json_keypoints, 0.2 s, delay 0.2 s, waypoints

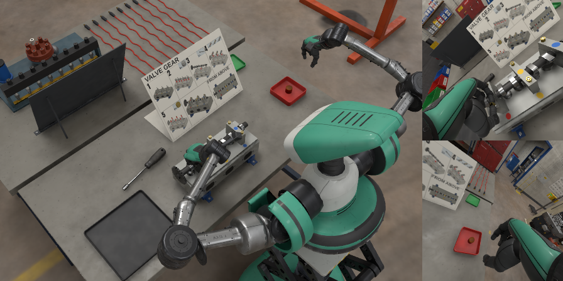R 472 -399 251, 0 0 -100, 97 -25 0, 23, tips 15 21 125, 15 73 125, 6 44 74, -10 40 66, -21 39 59. L 418 196 155, -1 1 -100, -100 -2 1, 0, tips 17 -35 106, 21 -55 108, 6 -45 63, -10 -42 56, -22 -41 51. Base. Camera -263 698 1404, 47 -38 -80, -65 -76 -2
{"right": {"points": [472.4, -399.0, 370.5, 451.4, -393.6, 250.6, 492.9, -404.4, 250.5], "thumb": [14.9, 20.6, 124.7], "index": [15.0, 73.2, 125.1], "middle": [5.8, 43.5, 74.3], "ring": [-9.6, 40.2, 65.6], "little": [-21.3, 38.9, 59.4]}, "left": {"points": [420.1, 195.6, 275.3, 408.4, 196.2, 155.4, 428.4, 196.6, 155.1], "thumb": [17.4, -35.4, 105.8], "index": [20.6, -55.0, 108.0], "middle": [6.0, -45.0, 63.0], "ring": [-10.1, -41.6, 56.3], "little": [-21.6, -40.8, 51.3]}, "base": [0.0, 0.0, 0.000]}

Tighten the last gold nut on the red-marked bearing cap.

{"right": {"points": [472.6, -397.9, 370.2, 451.5, -392.9, 250.2, 493.4, -403.8, 250.3], "thumb": [15.0, 20.6, 124.7], "index": [14.7, 73.7, 124.8], "middle": [6.7, 43.7, 73.6], "ring": [-9.7, 40.2, 65.1], "little": [-20.7, 39.2, 59.6]}, "left": {"points": [421.1, 195.1, 275.9, 412.4, 202.2, 156.0, 426.3, 187.8, 155.9], "thumb": [18.1, -42.4, 102.5], "index": [20.8, -46.7, 102.8], "middle": [6.0, -44.8, 63.2], "ring": [-10.0, -43.1, 55.6], "little": [-21.4, -41.5, 50.7]}, "base": [-0.2, 0.1, 0.000]}
